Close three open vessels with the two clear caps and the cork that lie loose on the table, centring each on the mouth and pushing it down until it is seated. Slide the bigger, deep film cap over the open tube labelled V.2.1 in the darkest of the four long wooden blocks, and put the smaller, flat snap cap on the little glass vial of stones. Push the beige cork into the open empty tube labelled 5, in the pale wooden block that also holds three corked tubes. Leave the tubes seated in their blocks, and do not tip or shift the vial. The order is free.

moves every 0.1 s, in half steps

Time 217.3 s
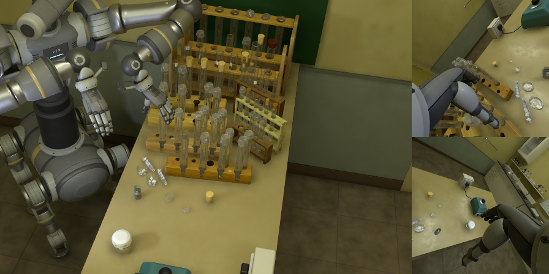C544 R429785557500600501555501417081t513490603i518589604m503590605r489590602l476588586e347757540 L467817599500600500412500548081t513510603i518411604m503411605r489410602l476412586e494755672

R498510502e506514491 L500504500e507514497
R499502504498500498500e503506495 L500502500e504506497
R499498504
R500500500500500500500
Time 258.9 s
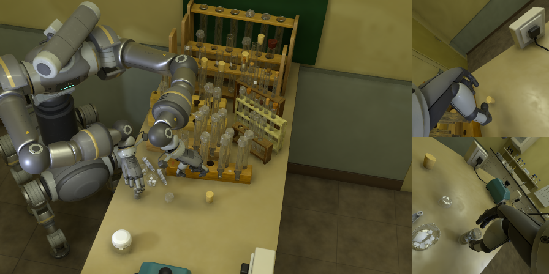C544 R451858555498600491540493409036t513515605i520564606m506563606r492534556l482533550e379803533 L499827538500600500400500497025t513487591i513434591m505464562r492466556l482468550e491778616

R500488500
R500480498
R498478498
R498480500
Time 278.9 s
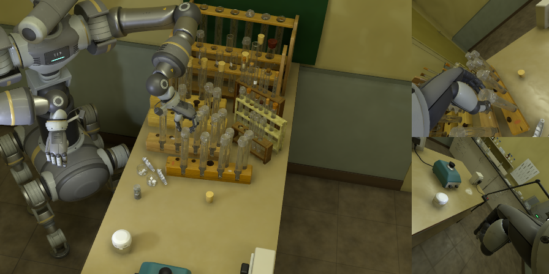C544 R399814538496600492514493401000t518537567i515539604m505536563r491534555l481532551e323760537 L493818585497600498400497499024t512479604i519443605m505444605r492464547l482465543e493753659

hold
L500502500
L500504500
L500506500
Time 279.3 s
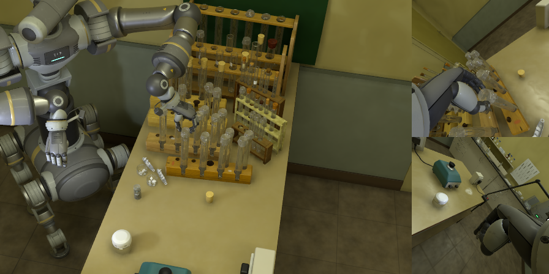C544 R399814538496600492514493401000t518537567i515539604m505536563r491534555l481532551e323760537 L493818585497600498400497499023t512479604i519443605m505444605r492464547l482465543e493754659

hold
hold
hold
Lt501492499i500505499m500503499
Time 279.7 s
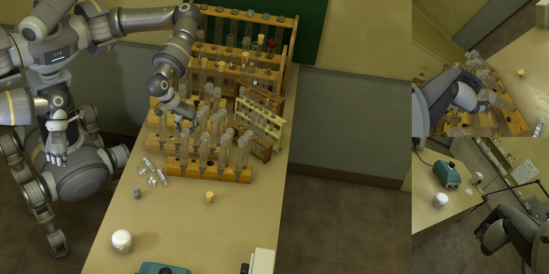C544 R399814538496600492514493401000t518537567i515539604m505536563r491534555l481532551e323760537 L493819585497600498400497499023t512479604i519443605m505444605r492464547l482465543e493754659

Lt501500500i500501500m500501500
Lt500501500i500499500m500499500
hold
Lt500500499i500499500m500498500
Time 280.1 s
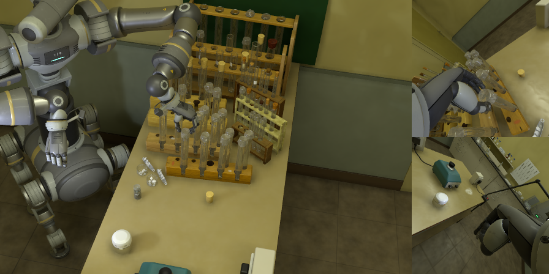C544 R399814538496600492514493401000t518537567i515539604m505536563r491534555l481532551e323760537 L493819585497600498400497499027t512482605i519441605m505443606r492464547l482465543e493754659

Li500499500
Lt500504500i499495500m500495500
Lt500506500i500493500m500493500r500500503l500500502
Lt500504501i500495500r500502505l500502504
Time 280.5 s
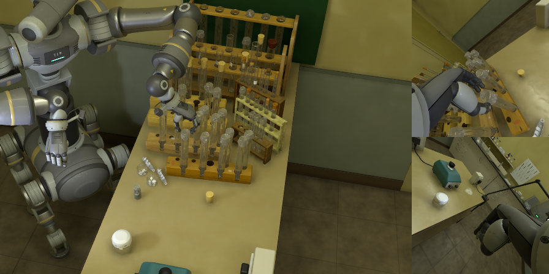C544 R399814538496600492514493401000t518537567i515539604m505536563r491534555l481532551e323760537 L493819585497600498400497499034t512485604i519437606m505438606r492464548l482465543e493754659

Lt500502500i501498500r500503504l500501503
Lr500502504l501502504
Lr500499503
Lr500499503
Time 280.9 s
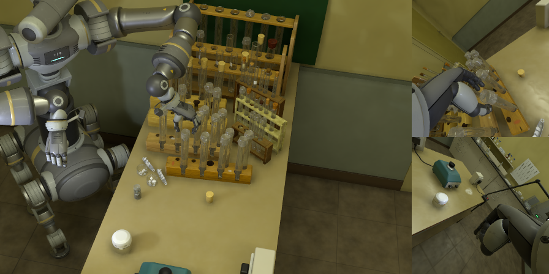C544 R399814538496600492514493401000t518537567i515539604m505536563r491534555l481532551e323760537 L493819585497600498400497499039t512486604i520435606m505435606r492466553l482467548e493754659

Lr500500502l500500502
hold
hold
L500496500
L500490500
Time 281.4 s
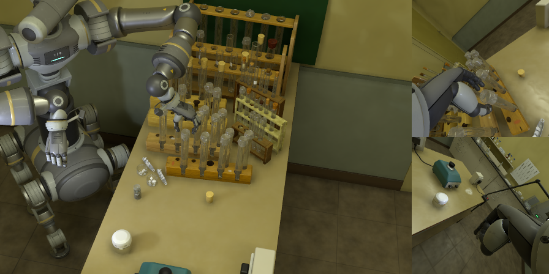C544 R399814538496600492514493401000t518537567i515539604m505536563r491534555l481532551e323760537 L493818585497600498400497499039t512486604i520435606m505435606r492466555l482467550e493754659

L500484500
L500480500
L500482498
L500488498
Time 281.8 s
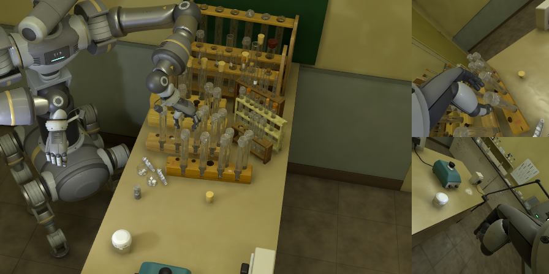C544 R399814538496600492514493401000t518537567i515539604m505536563r491534555l481532551e323760537 L493814585497600498400497499039t512486604i520435606m505435606r492466555l482467550e493752660

hold
hold
hold
Lt504498501i500497500
Lt524487499i501484499m500490501r500501506l500500501
